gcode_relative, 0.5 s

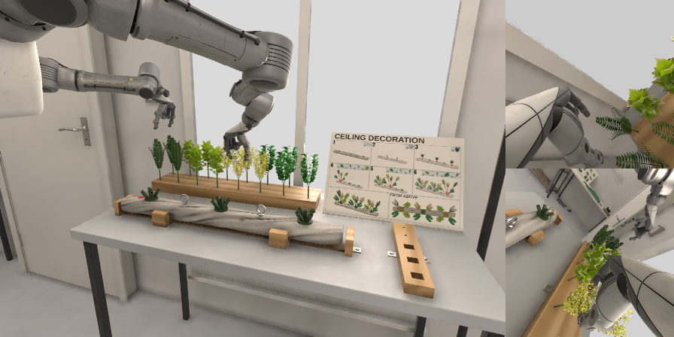R 744 -198 133, 26 -1 -97, 3 100 0, 30, tips 13 18 134, 16 81 136, 7 47 80, -11 44 71. L 797 181 226, -1 27 -96, -100 0 1, 45, tips 12 -8 134, 16 -93 135, 7 -47 80, -11 -44 71. Base. Camera -230 -679 397, 88 38 -27, 39 -92 0

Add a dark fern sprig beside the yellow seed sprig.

T1 G91 G1 X-0.3 Y-0.6 Z5.5 A0.0 B0.0 C0.0 S13.1
T1 M100 (thumb) 1.0 7.1 -0.8
T1 M100 (index) 0.9 -7.8 -1.7
T1 M100 (middle) 0.0 0.4 -3.9
T1 M100 (ring) 0.0 -0.2 -2.6
T2 G91 G1 X17.6 Y-14.8 Z-74.4 A0.1 B-0.1 C3.0 S45.2
